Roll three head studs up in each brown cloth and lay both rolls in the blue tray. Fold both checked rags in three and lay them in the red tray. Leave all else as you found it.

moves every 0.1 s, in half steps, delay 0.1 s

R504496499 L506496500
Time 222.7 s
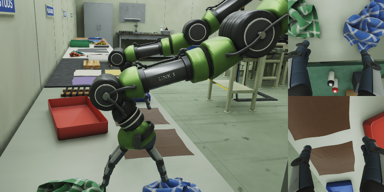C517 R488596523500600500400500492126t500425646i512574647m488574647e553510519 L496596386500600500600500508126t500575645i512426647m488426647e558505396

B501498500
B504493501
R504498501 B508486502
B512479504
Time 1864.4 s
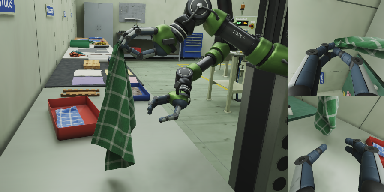C517 R513584470426536443433469568046t500468646i512531647m488531647e601519563 L485518428405514472513599505000t500501645i512491647m488498646e613527425

hold
hold
hold
hold
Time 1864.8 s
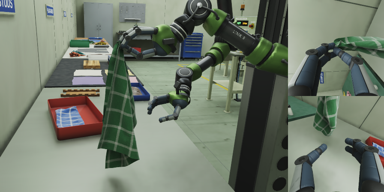C517 R513584470426536443433469568046t500468646i512531647m488531647e601519563 L485518428405514472513599505000t500501645i512491647m488498646e613527425

hold
hold
hold
hold
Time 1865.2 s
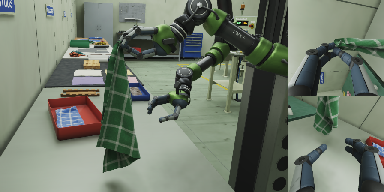C517 R513584470426536443433469568046t500468646i512531647m488531647e601519563 L485518428405514472513599505000t500501645i512491647m488498646e613527425

hold
hold
hold
hold
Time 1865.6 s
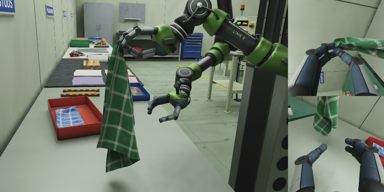C517 R513584470426536443433469568046t500468646i512531647m488531647e601519563 L485518428405514472513599505000t500501645i512491647m488498646e613527425

hold
hold
hold
hold
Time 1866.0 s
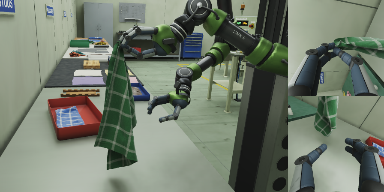C517 R513584470426536443433469568046t500468646i512531647m488531647e601519563 L485518428405514472513599505000t500501645i512491647m488498646e613527425

hold
hold
hold
hold
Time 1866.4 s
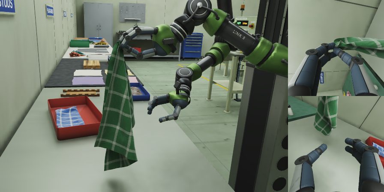C517 R513584470426536443433469568046t500468646i512531647m488531647e601519563 L485518428405514472513599505000t500501645i512491647m488498646e613527425

hold
hold
hold
hold
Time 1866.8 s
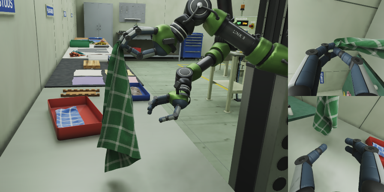C517 R513584470426536443433469568046t500468646i512531647m488531647e601519563 L485518428405514472513599505000t500501645i512491647m488498646e613527425

hold
hold
hold
hold
